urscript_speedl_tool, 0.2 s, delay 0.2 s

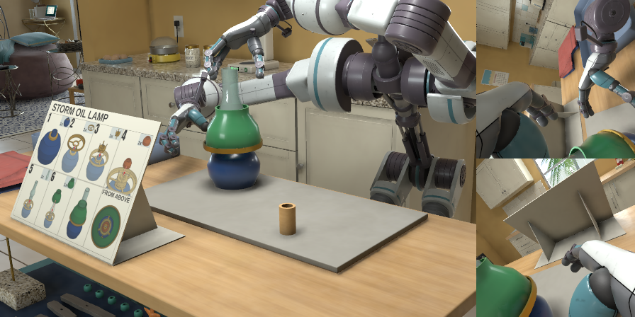R -114 450 1724, 58 45 -68, -76 0 -65, 119, tips 21 -33 140, 30 149 141, 6 149 142. L -17 263 1718, -14 74 -65, 98 3 -18, 106, tips 21 5 153, 34 -120 155, 10 -121 155. Camera 1418, -1 28 96, 100 4 0

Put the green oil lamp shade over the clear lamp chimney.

speedl(in_tool([0.000, 0.000, 0.000, 0.00, 0.00, 0.00]), a=5) # right
rq_move(0) # right
set_thumb([0.000, 0.000, 0.000]) # right
set_index([0.000, 0.000, 0.000]) # right
set_middle([0.000, 0.000, 0.000]) # right
speedl(in_tool([0.000, 0.000, 0.000, 0.00, 0.00, 0.00]), a=5) # left
rq_move(28) # left
set_thumb([0.000, 0.000, 0.000]) # left
set_index([0.000, 0.000, 0.000]) # left
set_middle([0.000, 0.000, 0.000]) # left
